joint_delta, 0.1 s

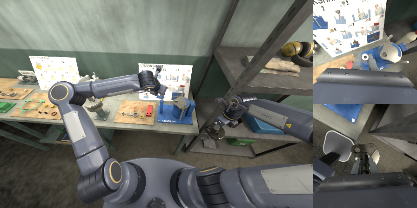R joints 71 13 63 117 143 -59 -22, 352 -333 443, 1 0 -100, 54 -84 1, 23. L joints 23 52 80 103 90 -66 51, 529 7 540, 57 -29 -77, -45 -89 0, 20. Torso joints 554. Base. Head 4 51. Camera 49 4 997, 63 4 -78, 7 -100 0

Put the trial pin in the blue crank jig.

R501497502499503497498477 L401535467457478487517480 T501 B500500500
